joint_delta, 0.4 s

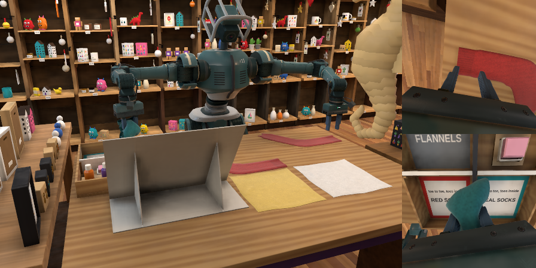R joints 82 92 -78 95 -89 94 -9, 357 -543 134, 0 1 -100, 21 -98 -1, 33. L joints 81 78 -89 102 -93 83 23, 415 422 65, 0 -1 -100, -3 -100 1, 43. Torso joints 306. Base. Camera 1632 -662 560, -90 30 -33, 32 95 -1

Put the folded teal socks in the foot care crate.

R483517506394495489463499 B500500500
